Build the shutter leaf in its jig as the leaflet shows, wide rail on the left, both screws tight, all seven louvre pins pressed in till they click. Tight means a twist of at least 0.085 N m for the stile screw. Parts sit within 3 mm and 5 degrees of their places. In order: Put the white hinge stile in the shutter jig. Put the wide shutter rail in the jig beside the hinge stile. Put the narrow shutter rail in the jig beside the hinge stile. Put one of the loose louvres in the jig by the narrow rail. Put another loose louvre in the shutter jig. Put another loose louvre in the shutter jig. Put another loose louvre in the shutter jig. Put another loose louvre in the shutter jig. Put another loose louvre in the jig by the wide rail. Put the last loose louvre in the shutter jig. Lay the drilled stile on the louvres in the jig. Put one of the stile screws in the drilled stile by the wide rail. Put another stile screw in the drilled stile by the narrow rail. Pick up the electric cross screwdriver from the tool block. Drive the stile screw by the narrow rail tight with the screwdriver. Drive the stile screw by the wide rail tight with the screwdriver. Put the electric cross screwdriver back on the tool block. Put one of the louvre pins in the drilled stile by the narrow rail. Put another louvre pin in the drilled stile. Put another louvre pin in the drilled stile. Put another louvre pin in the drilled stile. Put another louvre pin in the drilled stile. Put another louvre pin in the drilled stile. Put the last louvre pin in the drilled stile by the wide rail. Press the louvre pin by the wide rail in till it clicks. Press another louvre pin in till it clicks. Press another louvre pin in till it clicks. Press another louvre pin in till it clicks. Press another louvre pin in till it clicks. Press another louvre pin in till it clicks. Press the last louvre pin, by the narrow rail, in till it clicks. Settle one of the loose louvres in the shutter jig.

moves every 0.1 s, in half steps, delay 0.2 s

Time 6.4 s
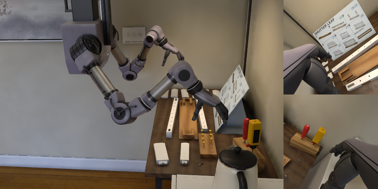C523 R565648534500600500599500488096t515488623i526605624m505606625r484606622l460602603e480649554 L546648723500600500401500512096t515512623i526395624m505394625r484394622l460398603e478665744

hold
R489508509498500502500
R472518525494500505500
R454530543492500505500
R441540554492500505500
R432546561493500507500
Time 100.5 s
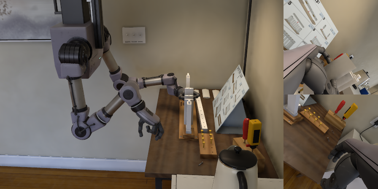C523 R505679558487599496598513488054t515512624i524581626m505581625r489540566l473538559e428678579 L562679657482498402402497518026t515481608i524424610m505455562r488457556l472459551e465671714

L500506500
hold
hold
hold
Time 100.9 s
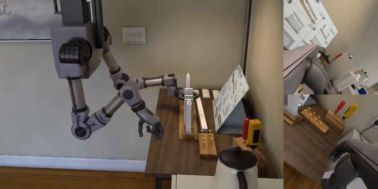C523 R505679558487599496598513488054t515512624i524581626m505581625r489540566l473538559e428678579 L562679657481497402402498519026t515481608i524424610m505455562r488457556l472459551e466671714

L500502500498502502500
L500504500
L500504500500500500500
L500506500
L500508500
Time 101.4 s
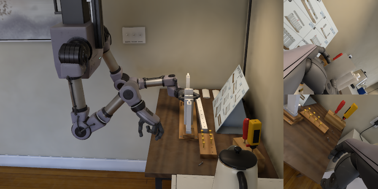C523 R505679558487599496598513488054t515512624i524581626m505581625r489540566l473538559e428678579 L562680657480496402402497520026t515481608i524424610m505455562r488457556l472459551e467671714

L500510500
L500510500
L500512500
L500510500
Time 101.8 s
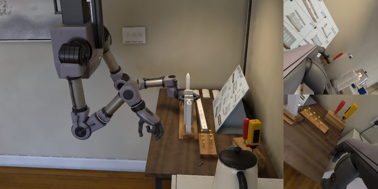C523 R505679558487599496598513488054t515512624i524581626m505581625r489540566l473538559e428678579 L562682657481496402402497519026t515481608i524424610m505455562r488457556l472459551e467671713

L500510500
L500508500
L500506500
L500504500
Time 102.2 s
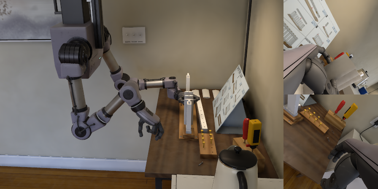C523 R505679558487599496598513488054t515512624i524581626m505581625r489540566l473538559e428678579 L562684657481496402402497519026t515481608i524424610m505455562r488457556l472459551e467671713

hold
hold
Lt501496500i500504499
Lt499500500i500501500
Lt500501500i500499500
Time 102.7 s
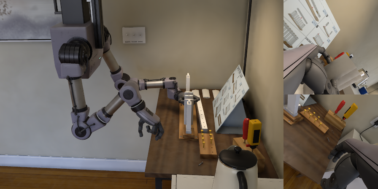C523 R505679558487599496598513488054t515512624i524581626m505581625r489540566l473538559e428678579 L562684657481496402402497519026t516481608i524424610m505455562r488457556l472459551e467671713

hold
Lt500502500i500498501m500500501
Lt499505503i500495504m500501505r500502504l500502503
Lt499506505i500495505m500501506r500503506l501503505
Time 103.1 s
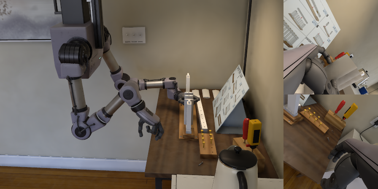C523 R505679558487599496598513488054t515512624i524581626m505581625r489540566l473538559e428678579 L562685657481496402402497519027t516482609i524424610m505455562r488457556l472459551e467671713

Lt500505504i500497503m500500506r500503507l501502506
Lm500500506r500501506l500501505
Lm500500505r500500504
L501500510m500500504l500500502
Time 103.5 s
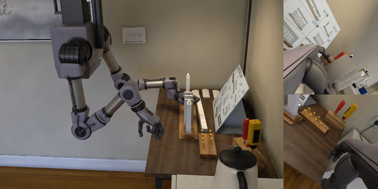C523 R505679558487599496598513488054t515512624i524581626m505581625r489540566l473538559e428678579 L562685657481496402402497519036t515488613i524419614m505456569r489460562l473462557e467671713

L503500530m500500502r500500501
L505496552502500500500r500500501
L503488568506498497500
L495466575513496493500
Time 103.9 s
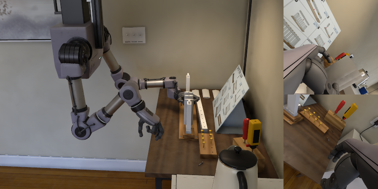C523 R505679558487599496598513488054t515512624i524581626m505581625r489540566l473538559e428678579 L562685661481496402402497519036t516488613i524419614m505456574r489460565l473462559e468670715

L483434574529494485500
L480410564540494478500
L486398560546496473500
L501402566548496475500
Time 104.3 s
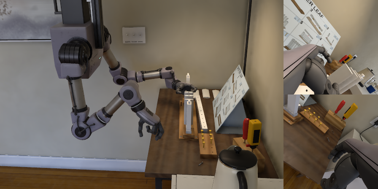C523 R505679558487599496598513488054t515512624i524581626m505581625r489540566l473538559e428678579 L561675676484513402401502516036t516488613i524419614m505456574r489460566l473462559e464667729

L516418581552494481500
L525444594551490487500
L532468603546484493500
L533488611542480498500
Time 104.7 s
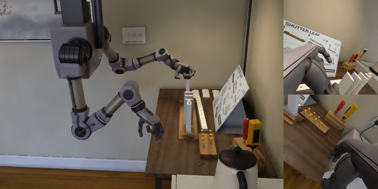C523 R505679558487599496598513488054t515512624i524581626m505581625r489540566l473538559e428678579 L562658692493550414402512515036t516488613i524419614m505456574r489460566l473462559e461655749

L529504612540478500500
L521522610540478500500
L511538605538482502500
L498556601541486504500
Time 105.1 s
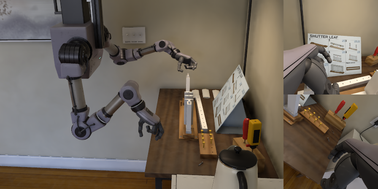C523 R505679558487599496598513488054t515512624i524581626m505581625r489540566l473538559e428678579 L569657717505574433401511504036t516488613i524419614m505456574r489460566l473462559e462643759

L487568590541490504500
L476582583541494504500
L467590572539498504500
L460594562537502504500
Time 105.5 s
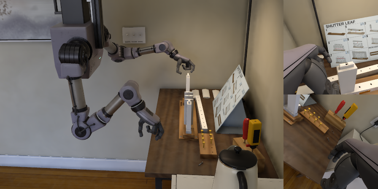C523 R505679558487599496598513488054t515512624i524581626m505581625r489540566l473538559e428678579 L568669738509590458400509498036t516488613i524419614m505456574r489460566l473462559e459639763

L455596555535504507500
L455594551533504507500
L456586547529504507500
L460576540523504506500
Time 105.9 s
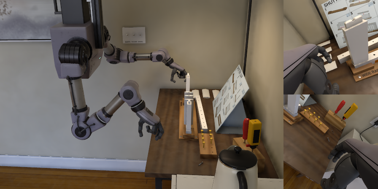C523 R505679558487599496598513488054t515512624i524581626m505581625r489540566l473538559e428678579 L559690753504598483400505501036t516488613i524419614m505456574r489460566l473462559e452642763

L467562533519504504500
L478542522512502503500
L489520509
hold
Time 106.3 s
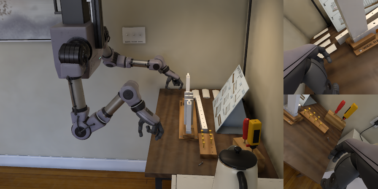C523 R505679558487599496598513488054t515512624i524581626m505581625r489540566l473538559e428678579 L551705761500600498400500504036t516488613i524419614m505456574r489460566l473462559e446647760

hold
hold
L500500500 B503502499
B514508495
B528515490
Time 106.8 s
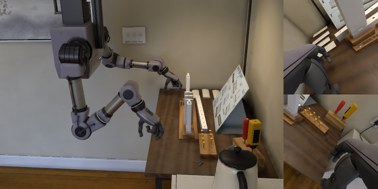C523 R505679558487599496598513488054t515512624i524581626m505581625r489540566l473538559e428678579 L551706762500600500400500504036t516488613i524419614m505456574r489460566l473462559e445647760

B541522485
B547525483
B547525483
B542522485
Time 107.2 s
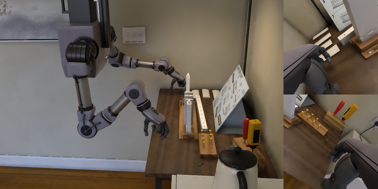C523 R514679560487599497598513486054t515512624i524581626m505581625r489540566l473538559e437678583 L565706763500600500400500507036t516488613i524419614m505456574r489460566l473462559e459647764

B531516488
B517509494
hold
hold
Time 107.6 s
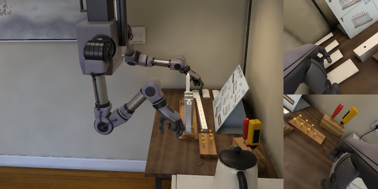C523 R530679564487599497597513481054t515512624i524581626m505581625r489540566l473538559e454678590 L590705764500600500401500511036t516488613i524419614m505456574r489460566l473462559e484647769

hold
hold
hold
hold
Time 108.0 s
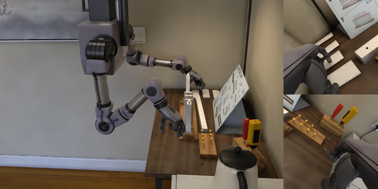C523 R530679563486599497597513481054t515512624i524581626m505581625r489540566l473538559e455678590 L590706763500600499401500512036t516488613i524419614m505456574r489460566l473462559e485647769

L500502500
L502514498
L502526498
L502536498
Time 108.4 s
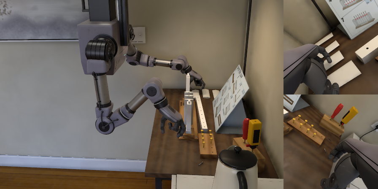C523 R530679563486599497597513481054t515512624i524581626m505581625r489540566l473538559e455678590 L590706763500600500401500512036t516488613i524419614m505456574r489460566l473462559e485647769

L502538500
L500536500
L500530500
L500524500
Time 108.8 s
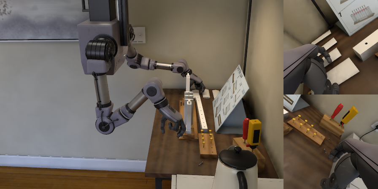C523 R530679563486599497597513481054t515512624i524581626m505581625r489540566l473538559e455678590 L591713763500600499401500512036t516488613i524419614m505456574r489460566l473462559e486652764

L500516500
hold
L498508498t499500500
hold
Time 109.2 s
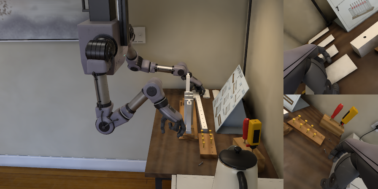C523 R530679564487599497597513481054t515512624i524581626m505581625r489540566l473538559e455678590 L591717763500600500401500512036t516488613i524419614m505456574r489460566l473462559e487655761

hold
L498510498t499496496i500504496
L498514498t500494496i500505496
L498514498i500505497
L498510500t500495499i500504499
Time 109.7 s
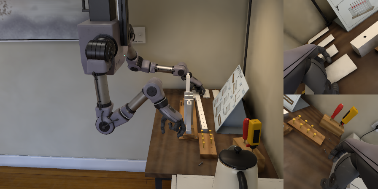C523 R530679564486599497597513481054t515512624i524581626m505581625r489540566l473538559e455678590 L591718763500600500401500512033t515486610i524421611m505456574r489460566l473462559e487655761

Li500501500
Lt500494499i500504499m500500499r500500499l500500499
L496508500t500491499i499507499m500500497r500500497l500500497
Lt500491499i499508498
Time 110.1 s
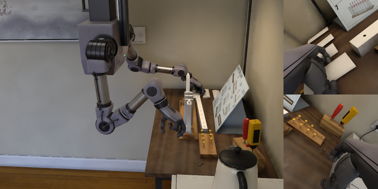C523 R530679564487599497597513481054t515512624i524581626m505581625r489540566l473538559e455678590 L591719763501600499401501512028t516483608i524424609m505456574r489460566l473462559e487656760

L496498500m500500497r500500497
L496486500m500500497r500500497l500500498
L498474500t501492499m500500497l500500498
L502462500m500500497r500500497l500500498
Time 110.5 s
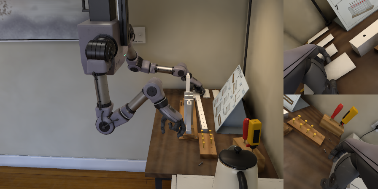C523 R530679563486599497597513481054t515512624i524581626m505581625r489540566l473538559e455678590 L591718763500600499401500512026t515481608i524425609m505456570r489460562l473462556e487656761

L500458500m500500497l500499498
L500454500t502492498m500500497r500499497l500499498
L500458500
L500466500m500500497r500499498l500499498
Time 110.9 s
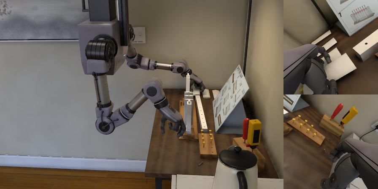C523 R530679563486599497597513481054t515512624i524581626m505581625r489540566l473538559e455678590 L591710763500600500401500512026t514481609i524425609m505456566r489460559l473462554e486652765

L500480500
Lt501492498m500499498r500499499
Li499507498r500499499l500499499
Lr500499499
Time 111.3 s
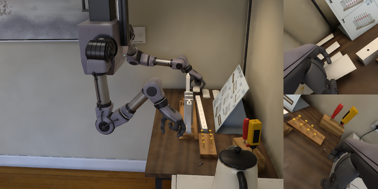C523 R530679564486599497597513481054t515512624i524581626m505581625r489540566l473538559e455678590 L591704763500600500401500512025t515480608i523425609m505456563r488458557l472461551e485647770

hold
hold
hold
hold
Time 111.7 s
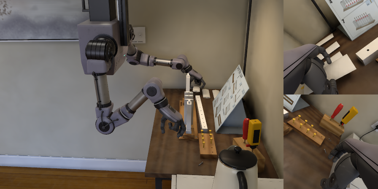C523 R530679563486599497597513481054t515512624i524581626m505581625r489540566l473538559e455678590 L591705763500600500401500512025t514480608i523425609m505455563r488457556l472460551e485647770

L506484479492500501500
L512466455484498502500
L516450434476498500500
L517446424470496501500
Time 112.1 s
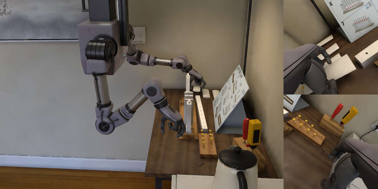C523 R530679564486599497597513481054t515512624i524581626m505581625r489540566l473538559e455678590 L591702760500600496401500511025t514480608i523425609m505455563r488457556l472460551e486647770

L516440414464496504500
L514432402460496504500
L508434401460496502500
L502434399458498502500
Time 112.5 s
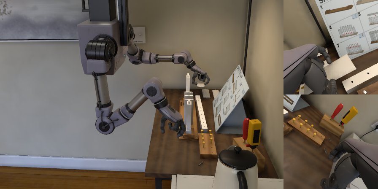C523 R530679564486599497597513481054t515512624i524581626m505581625r489540566l473538559e455678590 L595690742499596473400501508025t514480608i523425609m505455563r488457556l472460551e489646770

L492434400458500504500
L484434401458502504500
L472438402458504504500
L460444403458506506500
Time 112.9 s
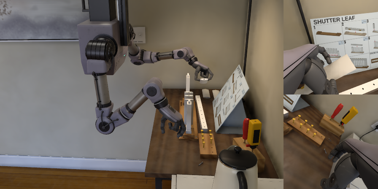C523 R530679563486599497597513481054t515512624i524581626m505581625r489540566l473538559e455678590 L594675719497584446400501507025t514480608i523425609m505455563r488457556l472460551e492647768

L448448405459510508500
L437456408459512510500
L425470415457512510500
L415484418453512513500
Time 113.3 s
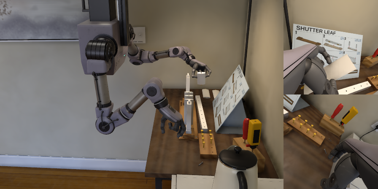C523 R530679563486599497597513481054t515512624i524581626m505581625r489540566l473538559e455678590 L585663698490564424401499512025t514480608i523425609m505455563r488457556l472460551e490647769

L411508431447508513500
L418534446445500514500
L445564469447490513500
L476586484451482513500
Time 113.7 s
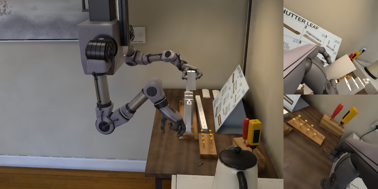C523 R530679563486599497597513481054t515512624i524581626m505581625r489540566l473538559e455678590 L567660681480533408402496519025t514480608i523425609m505455563r488457556l472460551e481648769

L502580484465484510500
L513566473475490507500
L509540471488496503500
L502522476
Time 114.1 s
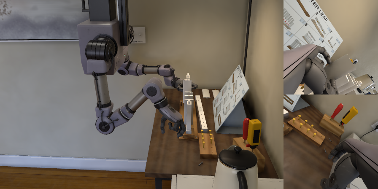C523 R530679564486599497597513481054t515512624i524581626m505581625r489540566l473538559e455678591 L563674676489500401401493511025t514480608i523425609m505455563r488457556l472460551e468660757

L499510486
L499506490
Lt503493499i499508498
hold
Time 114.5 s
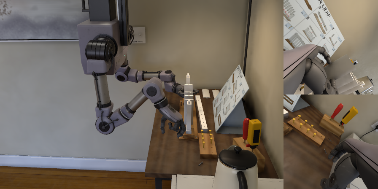C523 R530679563486599497597513481054t515512624i524581626m505581625r489540566l473538559e455678590 L564679671490497401401492510025t514480608i523425609m505455563r488457556l472460551e467667746

L500500500
hold
hold
L500498500500500498500
L500498500500500496500
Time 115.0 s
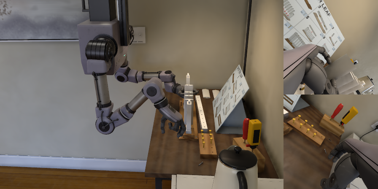C523 R530679563486599497597513481054t515512624i524581626m505581625r489540566l473538559e455678590 L564679670490497401401492510025t515480609i523425609m505455563r488457556l472460551e466668745

L500502500500500496500
L500506500
hold
hold
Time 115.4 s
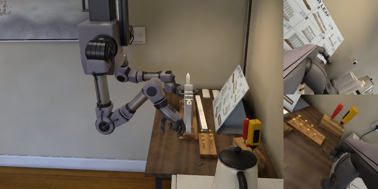C523 R530679563486599497597513481054t515512624i524581626m505581625r489540566l473538559e455678590 L564679670490497401401495510025t515480609i523425609m505455563r488457556l472460551e467668745

hold
L500502500
L500502498500502500500
L500504498
L500506500
L500508502
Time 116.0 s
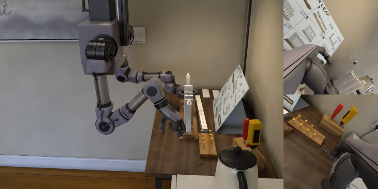C523 R530679564486599497597513481054t515512624i524581626m505581625r489540566l473538559e455678590 L563680670490497401401495511025t515480609i523425609m505455563r488457556l472460551e467668745

L500508500
L500510500
L500512500
L500512500
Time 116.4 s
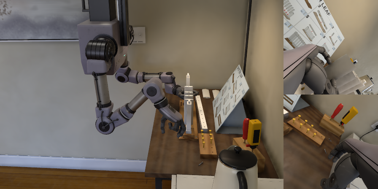C523 R530679564486599497597513481054t515512624i524581626m505581625r489540566l473538559e455678590 L564681670489497401401495511025t515480609i523425609m505455563r488457556l472460551e467668744

L500510500
L500508500
L500508500
L500506500
